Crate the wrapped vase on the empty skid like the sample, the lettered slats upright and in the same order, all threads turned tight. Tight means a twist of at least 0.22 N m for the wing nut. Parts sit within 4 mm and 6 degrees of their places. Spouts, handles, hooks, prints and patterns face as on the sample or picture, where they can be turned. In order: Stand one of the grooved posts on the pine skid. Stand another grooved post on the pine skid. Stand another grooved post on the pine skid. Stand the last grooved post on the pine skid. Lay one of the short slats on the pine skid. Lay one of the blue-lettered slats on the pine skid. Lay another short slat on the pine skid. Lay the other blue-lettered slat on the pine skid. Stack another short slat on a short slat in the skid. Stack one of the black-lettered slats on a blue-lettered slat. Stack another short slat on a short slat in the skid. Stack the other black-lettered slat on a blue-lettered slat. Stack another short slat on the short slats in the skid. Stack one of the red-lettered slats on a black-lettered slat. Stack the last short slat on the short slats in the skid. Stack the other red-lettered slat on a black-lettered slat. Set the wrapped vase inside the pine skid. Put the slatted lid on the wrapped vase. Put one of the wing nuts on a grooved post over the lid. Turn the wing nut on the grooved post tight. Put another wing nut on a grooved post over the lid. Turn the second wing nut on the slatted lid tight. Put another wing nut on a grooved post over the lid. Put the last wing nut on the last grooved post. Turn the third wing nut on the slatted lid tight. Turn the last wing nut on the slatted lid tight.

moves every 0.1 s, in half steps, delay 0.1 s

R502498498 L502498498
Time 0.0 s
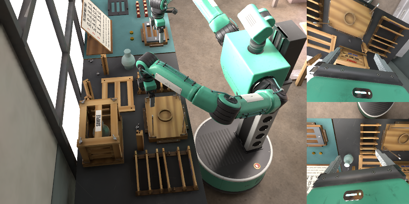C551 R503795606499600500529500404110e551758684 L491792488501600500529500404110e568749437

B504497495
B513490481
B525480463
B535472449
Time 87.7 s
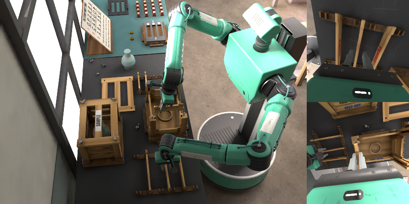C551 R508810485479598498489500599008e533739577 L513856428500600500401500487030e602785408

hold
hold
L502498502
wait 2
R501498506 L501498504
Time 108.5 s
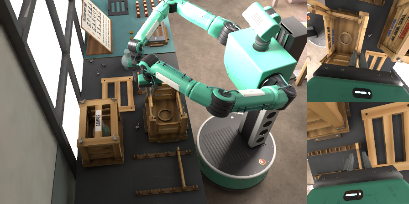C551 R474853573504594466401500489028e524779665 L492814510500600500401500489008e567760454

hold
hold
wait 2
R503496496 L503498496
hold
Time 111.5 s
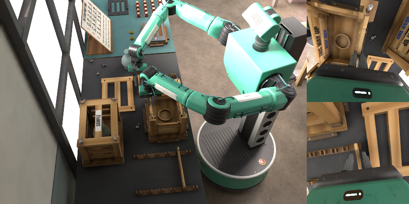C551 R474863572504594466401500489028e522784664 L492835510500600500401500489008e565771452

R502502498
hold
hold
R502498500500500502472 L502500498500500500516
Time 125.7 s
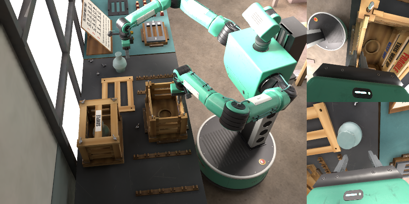C551 R455844622501600500489500599066e531778674 L532835514501600500401501489008e579760436

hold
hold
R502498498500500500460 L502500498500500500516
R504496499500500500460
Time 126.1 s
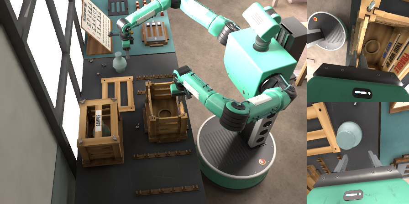C551 R454844622501600500489500599054e531778674 L532835514501600500401501489009e579760436

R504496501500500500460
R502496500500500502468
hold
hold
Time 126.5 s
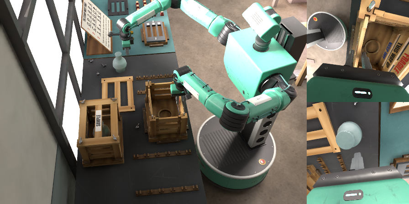C551 R454844622500600499489501599000e531778675 L532835514501600500401501489024e579760436

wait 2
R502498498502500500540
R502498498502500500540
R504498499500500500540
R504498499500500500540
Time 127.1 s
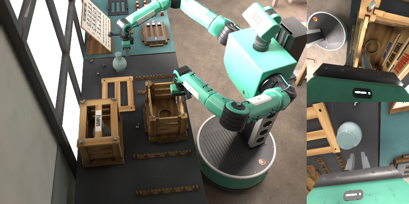C551 R454844622500600500489500599032e531778674 L532835514501600500401501489024e579760436

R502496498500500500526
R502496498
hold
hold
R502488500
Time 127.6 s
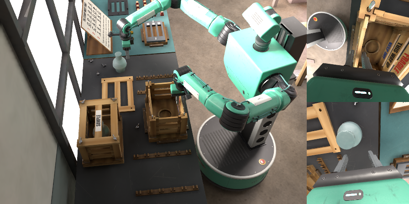C551 R454844622500600500489500599066e531778674 L532835514501600500401501489024e579760436

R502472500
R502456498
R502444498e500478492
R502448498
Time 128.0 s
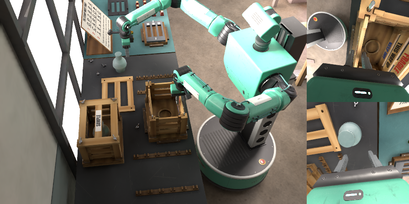C551 R454839622500600500489500599066e532777675 L532835514501600500401501489024e579760436

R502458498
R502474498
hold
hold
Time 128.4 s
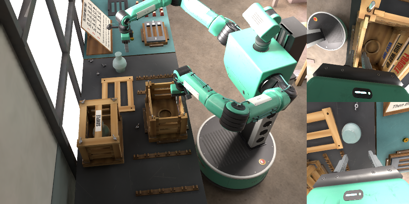C551 R454830622500600500489500599066e532773674 L532835514501600500401501489024e579760436

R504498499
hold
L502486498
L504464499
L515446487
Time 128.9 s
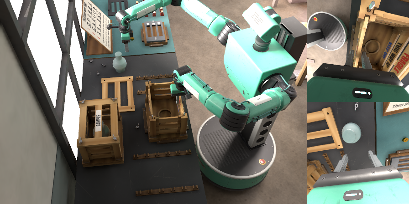C551 R455831622500600500489500599066e532773674 L532834514501600500401501489024e579759436

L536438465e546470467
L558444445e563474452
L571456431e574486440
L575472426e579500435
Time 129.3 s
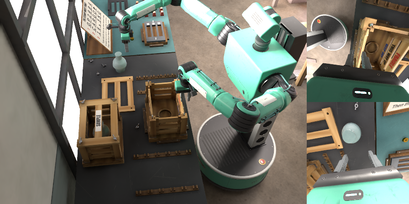C551 R455831622500600500489500599066e532773674 L541821505500600500401500489024e593753426

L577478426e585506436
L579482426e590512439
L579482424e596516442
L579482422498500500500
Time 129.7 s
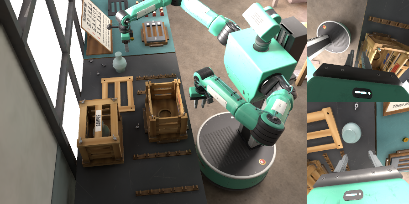C551 R455831622500600500489500599066e532773674 L557817489500600501401500489024e614755412

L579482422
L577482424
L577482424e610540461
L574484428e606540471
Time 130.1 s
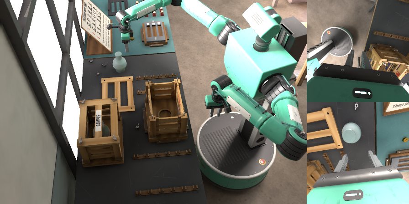C551 R455831622500600500489500599066e532773674 L572813475500600500401500489024e632761403

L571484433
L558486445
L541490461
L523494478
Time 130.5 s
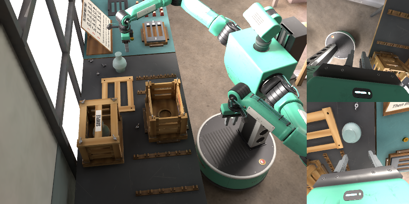C551 R455830622500600500489500599066e532773674 L587810460500600500401500489024e654771398

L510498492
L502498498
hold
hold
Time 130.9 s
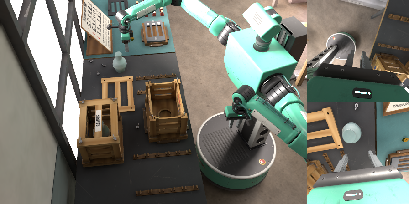C551 R455831622500600500489500599066e532773674 L589809457500600500401500489024e658773397

R485498493500494500500 L502500498500500502500
R468498485500488500500
R453498478500482500500
R448498475500476502500 L502498500
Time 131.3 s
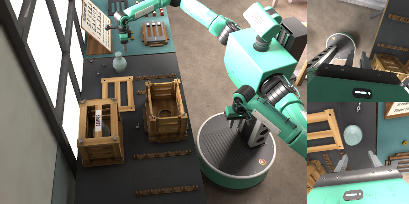C551 R450830620501600500482500598066e527773668 L589809457500600500401500489024e658774397

R457498479500480502500
R474498487500490502500
R489496494500496502500
hold
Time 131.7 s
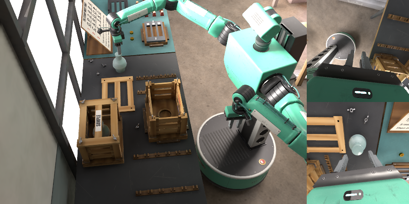C551 R441831616500600500471500596066e523773661 L589809457500600500401500489024e658773397

hold
hold
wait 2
R499498504
hold
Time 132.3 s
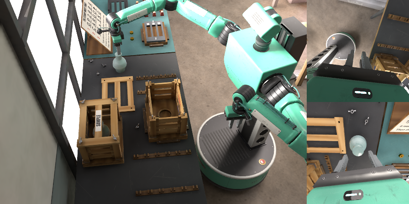C551 R441830616500600500471500596066e523773661 L589809457500600500401500489024e658774397

hold
hold
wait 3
R504516499
R504536499
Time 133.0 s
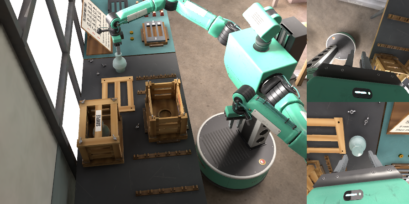C551 R441831616500600500471500596066e523774661 L589809457500600500401500489024e658773397

R502550500
R502552500
R502540500500500500500
R504526501e495502493
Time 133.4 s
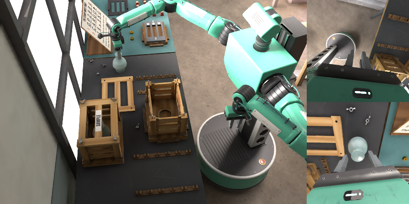C551 R441842616500600500471500596066e522778662 L589809457500600500401500489024e658774397

R504512501e495498493
Re497502495
hold
R502498500500500500460
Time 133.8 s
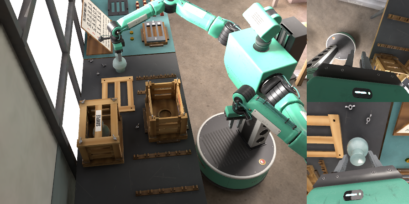C551 R441845616500600500471500596066e522778661 L589809457500600500401500489024e658774397

R502496498500500500460
R502498498500500500460
R502498500500500500460
R502498500500500500490
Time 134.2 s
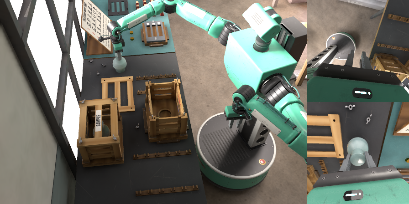C551 R441845616500600500471500596043e522778661 L589809457500600500401500489024e658774397

R502498500500500500490
R502498500500500500490
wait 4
R502476500
R502450500
R500418498
R502398498
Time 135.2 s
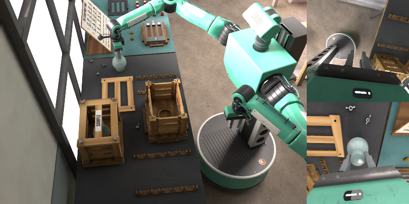C551 R441840616500600500471500596043e522776661 L589809457500600500401500489024e658774397

R502386498
R505388495
R513392484e504456480
R523398470e504454478
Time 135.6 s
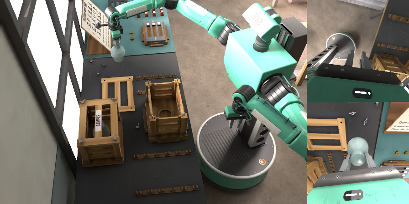C551 R441818616500600500471500596043e523769659 L589809457500600500401500489024e658774397

R535412450e508462481
R548430434e506468483
R557450424e505472485
R560468418e502476482
